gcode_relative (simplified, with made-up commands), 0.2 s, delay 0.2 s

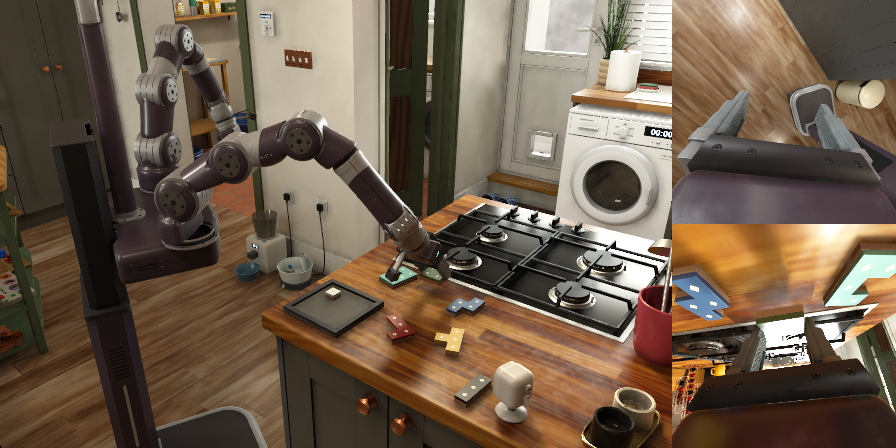R 588 -411 65, 58 25 -77, -42 91 -2, 54. L 348 374 140, 25 -25 -93, -43 -89 12, 94. Base. Camera -113 -1447 754, 36 84 -42, 91 -41 -3

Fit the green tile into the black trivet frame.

T1 G91 G1 X-43.4 Y3.9 Z1.2 A0.4 B0.0 C-0.7 S44.1
